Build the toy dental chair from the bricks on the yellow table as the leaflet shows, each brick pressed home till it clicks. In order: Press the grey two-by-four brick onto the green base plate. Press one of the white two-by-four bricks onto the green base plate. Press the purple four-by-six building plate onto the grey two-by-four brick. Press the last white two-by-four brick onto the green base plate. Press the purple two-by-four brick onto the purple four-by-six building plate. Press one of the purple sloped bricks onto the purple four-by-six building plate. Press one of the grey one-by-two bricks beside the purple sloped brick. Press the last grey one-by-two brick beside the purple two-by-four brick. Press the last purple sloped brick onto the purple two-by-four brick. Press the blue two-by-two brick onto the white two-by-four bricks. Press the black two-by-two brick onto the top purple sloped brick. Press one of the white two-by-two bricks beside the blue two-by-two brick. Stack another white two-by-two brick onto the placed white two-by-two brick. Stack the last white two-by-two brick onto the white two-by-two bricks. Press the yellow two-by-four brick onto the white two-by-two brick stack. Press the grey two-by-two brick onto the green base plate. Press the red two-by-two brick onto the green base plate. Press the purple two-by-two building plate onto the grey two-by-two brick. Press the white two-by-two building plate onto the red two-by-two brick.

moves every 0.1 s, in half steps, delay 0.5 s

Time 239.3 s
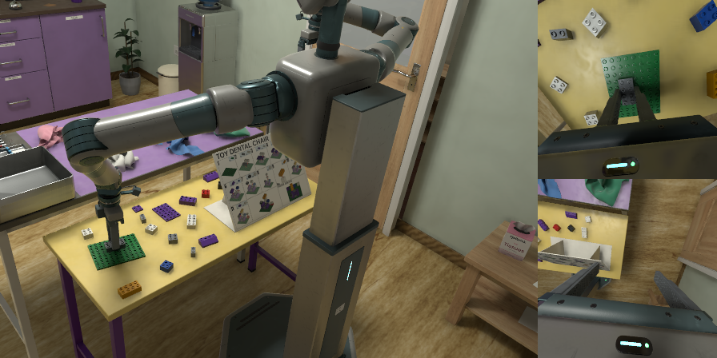C533 R558670725500600500572500569128e640619720 L395778565500600500551500414031e403648508

hold
hold
hold
L504502499501502499510
hold
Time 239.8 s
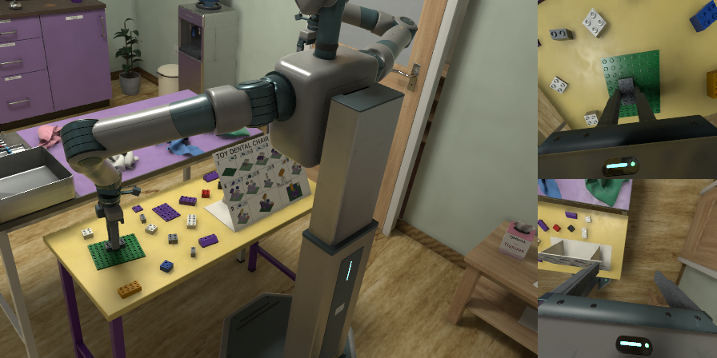C533 R557670725500600500572500569128e640619720 L395778565500600500551500414031e404648507

hold
L501498499500500500500
L501490499
L501478499
L507460502e499476490
